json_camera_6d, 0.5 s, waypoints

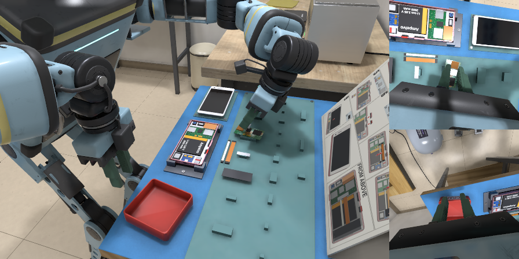R -142 86 553, 13 80 58, 31 -59 74, 29. L 132 -21 727, -34 63 70, 44 -56 71, 17. Base. Camera 468, -4 -79 -61
{"right": {"position": [-0.142, 0.086, 0.553], "rotation": [-0.942, -0.088, 0.323, 0.310, -0.591, 0.745], "gripper": 0.029}, "left": {"position": [0.132, -0.021, 0.727], "rotation": [-0.832, -0.547, 0.089, 0.440, -0.556, 0.705], "gripper": 0.017}, "base": [0.000, 0.000, 0.000]}

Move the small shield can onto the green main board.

{"right": {"position": [-0.142, 0.086, 0.553], "rotation": [-0.942, -0.088, 0.323, 0.310, -0.590, 0.745], "gripper": 0.030}, "left": {"position": [0.033, -0.022, 0.722], "rotation": [-0.873, -0.488, 0.020, 0.341, -0.579, 0.741], "gripper": 0.011}, "base": [0.000, 0.000, 0.000]}
